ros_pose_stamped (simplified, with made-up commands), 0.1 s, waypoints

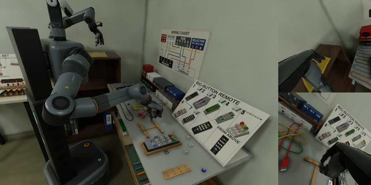R 318 -518 80, 5 -1 -100, 83 -56 4, 2, tips 16 32 123, 24 58 125, 6 44 73, -13 40 65. L 428 216 411, 0 0 -100, -82 -57 0, 96, tips 17 13 122, 29 -106 123, 6 -107 125, -18 -107 121. Camera -232 -870 555, 67 59 -44, 68 -73 6
right_pose: {position: {x: 0.3184, y: -0.5183, z: 0.0798}, orientation: {x: 0.882, y: 0.471, z: 0.018, w: 0.015}}
right_gripper: {position: 0.0023}
right_thumb: {thumb_x: 0.0164, thumb_y: 0.0322, thumb_z: 0.1234}
right_index: {index_x: 0.0245, index_y: 0.0579, index_z: 0.1250}
right_middle: {middle_x: 0.0056, middle_y: 0.0440, middle_z: 0.0726}
right_ring: {ring_x: -0.0131, ring_y: 0.0400, ring_z: 0.0651}
left_pose: {position: {x: 0.4280, y: 0.2160, z: 0.4106}, orientation: {x: 0.885, y: -0.465, z: 0.000, w: 0.001}}
left_gripper: {position: 0.0960}
left_thumb: {thumb_x: 0.0169, thumb_y: 0.0126, thumb_z: 0.1220}
left_index: {index_x: 0.0291, index_y: -0.1060, index_z: 0.1235}
left_middle: {middle_x: 0.0056, middle_y: -0.1069, middle_z: 0.1246}
left_ring: {ring_x: -0.0180, ring_y: -0.1070, ring_z: 0.1210}

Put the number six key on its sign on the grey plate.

right_pose: {position: {x: 0.2642, y: -0.6220, z: 0.0787}, orientation: {x: 0.883, y: 0.468, z: 0.016, w: 0.016}}
right_gripper: {position: 0.0000}
right_thumb: {thumb_x: 0.0171, thumb_y: 0.0344, thumb_z: 0.1229}
right_index: {index_x: 0.0246, index_y: 0.0560, index_z: 0.1244}
right_middle: {middle_x: 0.0056, middle_y: 0.0439, middle_z: 0.0730}
right_ring: {ring_x: -0.0131, ring_y: 0.0400, ring_z: 0.0655}
left_pose: {position: {x: 0.4279, y: 0.2159, z: 0.4108}, orientation: {x: 0.883, y: -0.469, z: 0.002, w: 0.000}}
